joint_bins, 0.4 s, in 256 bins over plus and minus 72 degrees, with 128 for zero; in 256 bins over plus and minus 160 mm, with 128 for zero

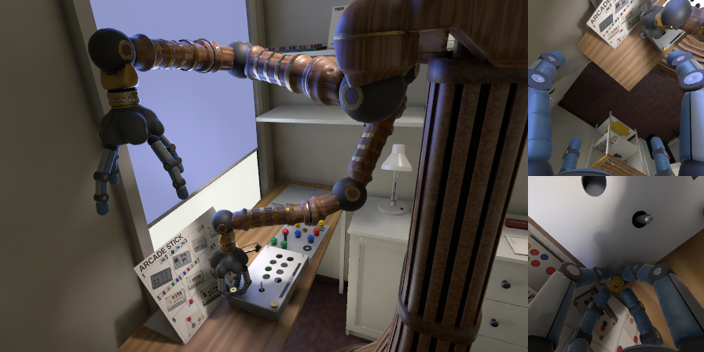R joints -79 35 59 66 -29 -86 -66, 526 229 918, 0 0 -100, -7 100 0, 33, tips 0 -26 179, 26 0 179, 0 26 178, -27 0 179. L joints -27 98 80 118 -102 -95 -2, 526 488 1449, 0 0 -100, 0 -100 0, 195, tips 0 110 179, 110 0 179, 0 -110 179, -110 0 179. Torso joints 642. Base. Camera -27 914 1722, 45 -80 -39, -88 -47 -7

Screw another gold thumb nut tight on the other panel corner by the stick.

135 123 113 128 137 125 64 33 128 132 128 125 128 128 128 125 128 132 128 128 128 128 128 128 128 128 128 255 128 128 128 128 128 128 128 128 128 128 128 128 128 128 128 128
